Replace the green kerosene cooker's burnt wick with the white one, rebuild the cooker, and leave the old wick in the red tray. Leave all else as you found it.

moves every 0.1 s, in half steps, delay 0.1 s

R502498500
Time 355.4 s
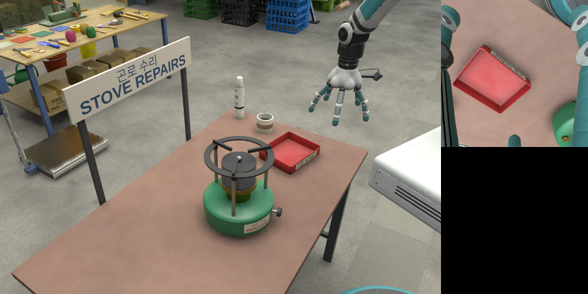C535 R596647509500600500415500447158t500410647i585472647m553573647r447573647l415472647e621510444

B503500500
B512500500
B524500500
R498502502 B534500500
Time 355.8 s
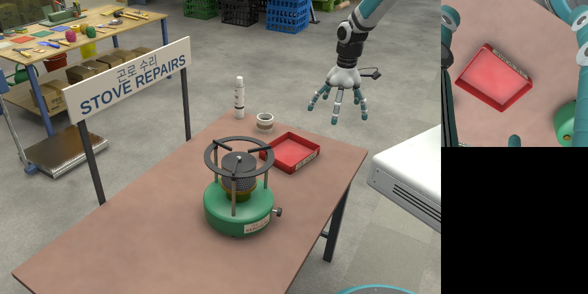C535 R594646513500600500415500447158t500410647i585472647m553573647r447573647l415472647e618510448

B541500499
B544500499
B543500500
B538500500
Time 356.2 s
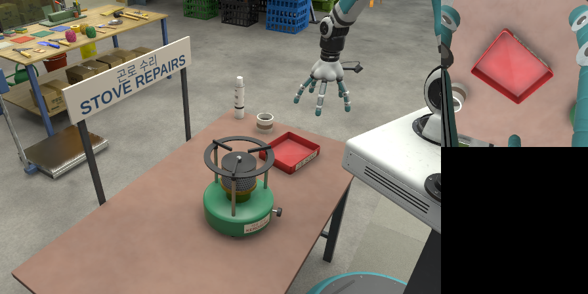C535 R585647528500600500415500447158t500410647i585472647m553573647r447573647l415472647e611510460

B530500500
B519500500
hold
hold
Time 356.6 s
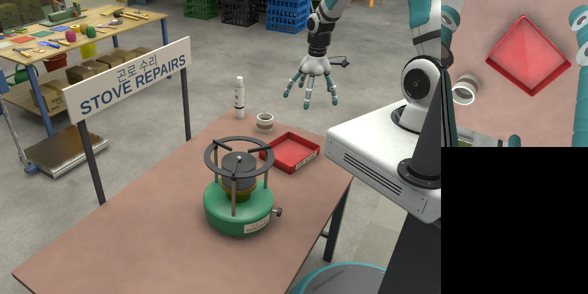C535 R579647538500600500415500447158t500410647i585472647m553573647r447573647l415472647e604509471

hold
hold
hold
hold
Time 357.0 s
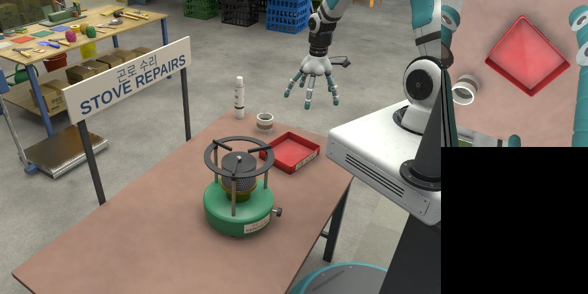C535 R580647537500600500415500447158t500410647i585472647m553573647r447573647l415472647e604510471

hold
hold
R489496487500498500500
R474494471500494500500
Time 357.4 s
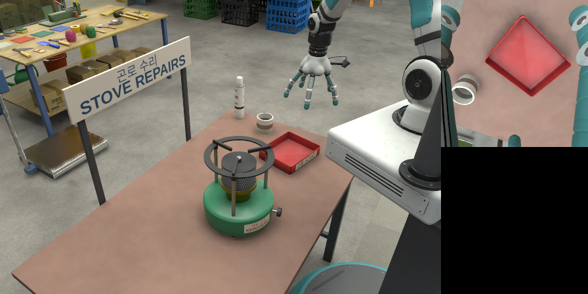C535 R579646536500600500415500447158t500410647i585472647m553573647r447573647l415472647e604509471

R455490453500488500500
R440486439500482502500
R432486432498478502500
R430486428498478500500
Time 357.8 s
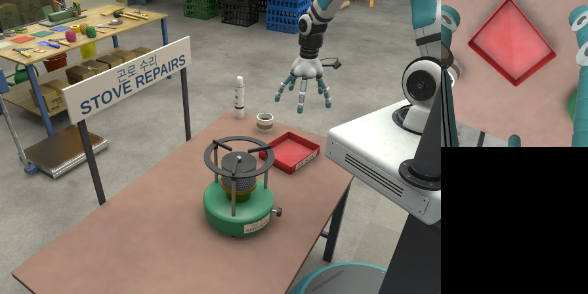C535 R568644526500600500421500438158t500410647i585472647m553573647r447573647l415472647e601507466

R430488428498476500500
R430488428498472502500
R430488428498472502500
R430488428498472502500
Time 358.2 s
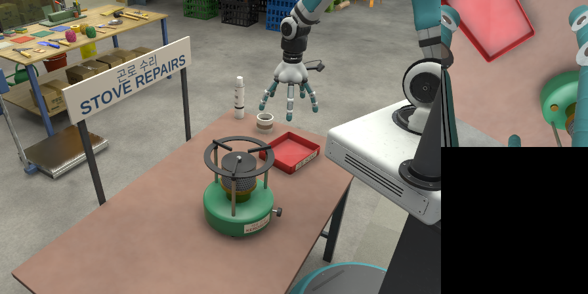C535 R552642510500600499435500424158t500410647i585472647m553573647r447573647l415472647e597505458

R430488428498470502500
R430488428498470502500
R430490428498472502500
R430492428496472502500
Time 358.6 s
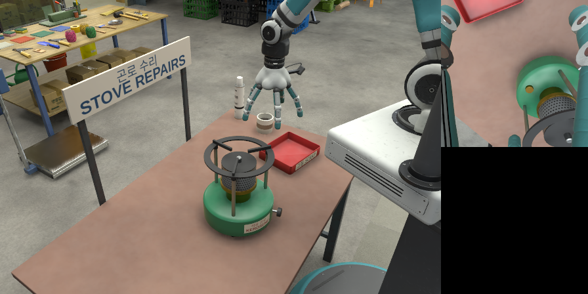C535 R534640492500600499455499411158t500410647i585472647m553573647r447573647l415472647e592504450

R430492428496474502500
R430492428498476502500
R432494430498478502500
R438498435498480502500
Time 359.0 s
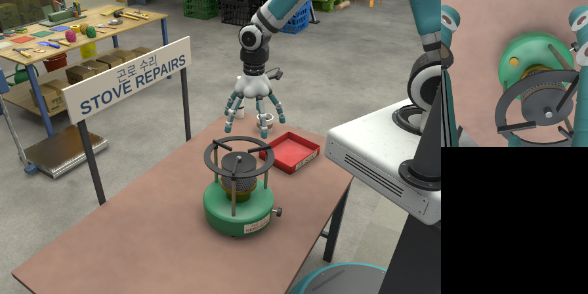C535 R520639478500600498471498404158t500410647i585472647m553573647r447573647l415472647e587505447

R451500451498484502500
R468500468498490502500
R487500485498494502500
hold
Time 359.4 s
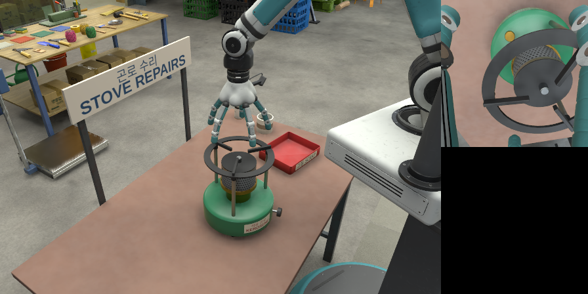C535 R510639468500600497481497402158t500410647i585472647m553573647r447573647l415472647e581507444

hold
hold
hold
R504496498
hold
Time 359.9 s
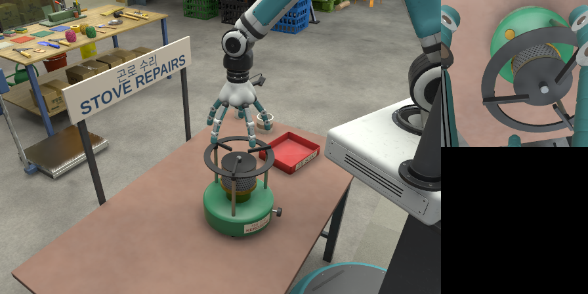C535 R510639468499600496482496402158t500410647i585472647m553573647r447573647l415472647e581507444

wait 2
Ri502500499l498500499
Ri509497496l491497496
Ri513496493l487496493
Ri516495490l484495490
